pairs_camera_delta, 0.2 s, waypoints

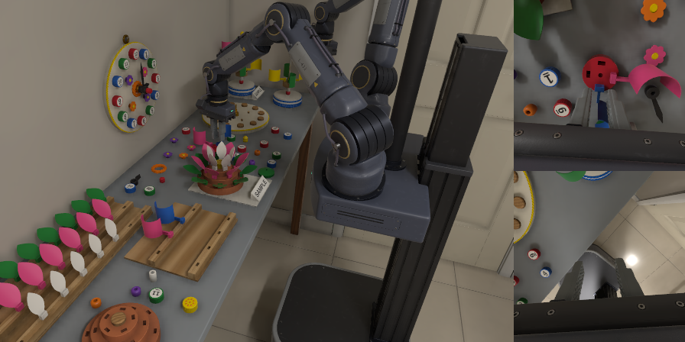R 229 -367 1526, -6 83 55, 88 -21 42, 41. L -129 -117 1355, -3 85 53, -82 -33 47, 20. Base. Camera 680, 4 -85 -53

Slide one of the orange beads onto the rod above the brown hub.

R: position x=-51 y=+61 z=-45 rotation rx=+3.4 ry=-2.3 rz=+1.1 grip=-5 | L: position x=+3 y=-52 z=-68 rotation rx=-0.2 ry=+4.4 rz=+2.8 grip=+9 | base forward=+1 left=+0 turn_left=+0.0
